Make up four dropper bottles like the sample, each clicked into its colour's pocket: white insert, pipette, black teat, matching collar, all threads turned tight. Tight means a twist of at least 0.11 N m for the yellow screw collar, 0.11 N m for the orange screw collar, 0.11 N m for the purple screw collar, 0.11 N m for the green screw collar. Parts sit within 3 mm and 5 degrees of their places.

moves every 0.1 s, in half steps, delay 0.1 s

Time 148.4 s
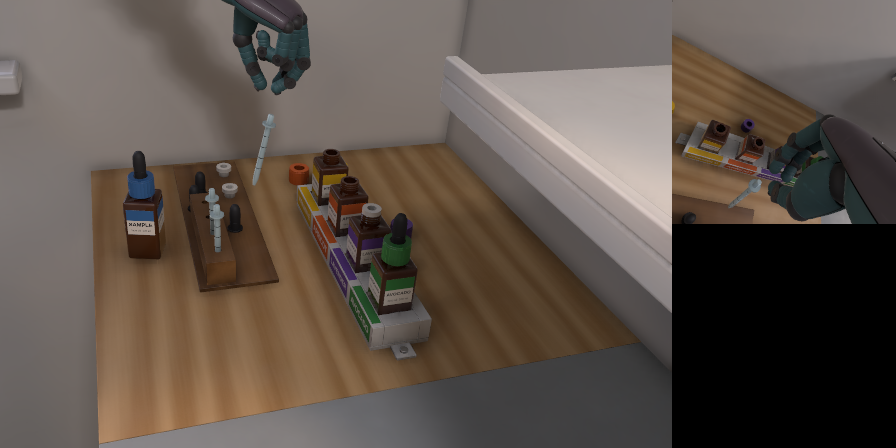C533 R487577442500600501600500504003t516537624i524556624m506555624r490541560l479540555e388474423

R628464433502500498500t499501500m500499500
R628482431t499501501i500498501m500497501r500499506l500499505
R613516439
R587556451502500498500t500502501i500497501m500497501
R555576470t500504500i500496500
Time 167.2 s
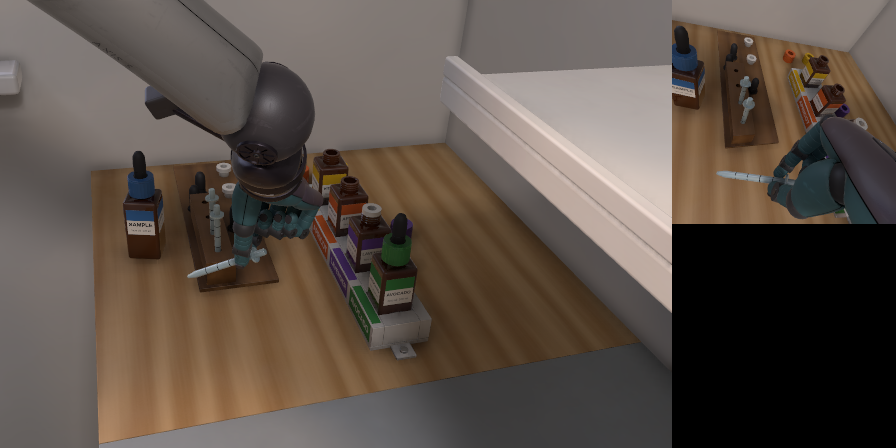C533 R483609401480598498532509594000t516536625i516554626m506544567r490542560l478540555e432497341

R477404545481512456500
R476396551479512456500
R483396554479512456500
R493404556479512456500
R509428548482510461500t500505499i501495498
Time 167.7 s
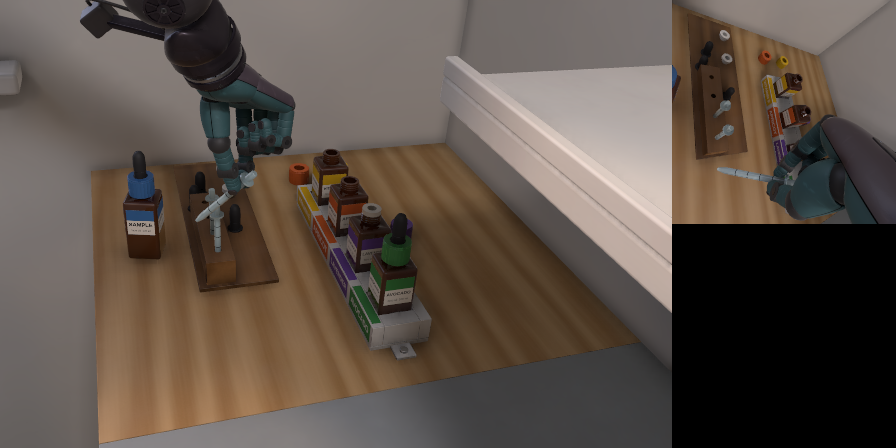C533 R480591410509598483543511589000t517536624i516555626m506544568r490542560l478540555e414474358

R520450540485510467500t500504499i501496498
R529468533488508472500
R536482528490508474500
R542492527492506474500
R549502526492506474500
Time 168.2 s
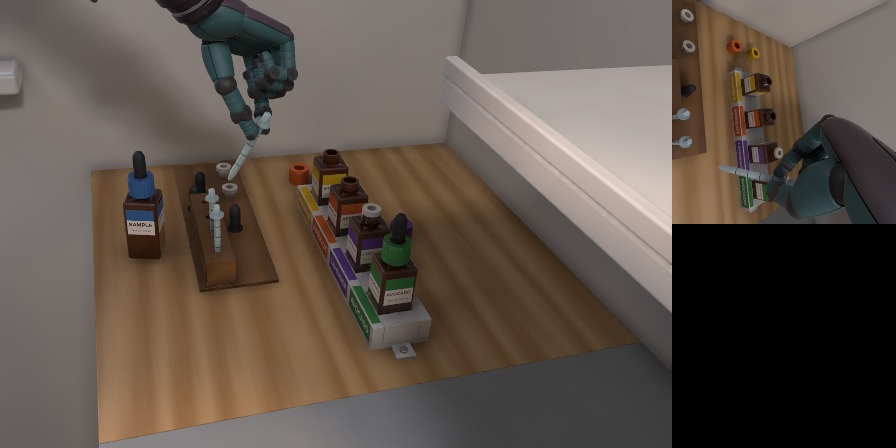C533 R485580417530591472552510585000t517536624i517554625m506544568r490542560l478540555e402467379

R553508525490506474500
R569518527489508470500
R588528530488510464500
R602534534485510457500t500506499i500495499e534572671
R608536535485508455500i500494498m500500499l500500499e534590669
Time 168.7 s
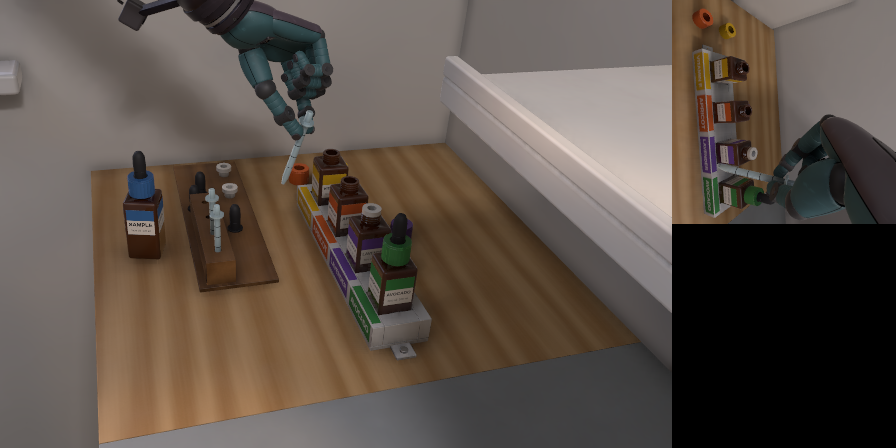C533 R497583422544582464558505582000t517536624i517554625m506544568r490542560l478540555e405470402

R593530529486506461500t500507498i501493498m500500498r500500499l500501499e528588640
R570524521491506470500t500508498i501492497l500501498e520576604
R541514511495504481500m500500498r499501498e512550565
R519508505t500507498i501493498
Rt500505499i500496499
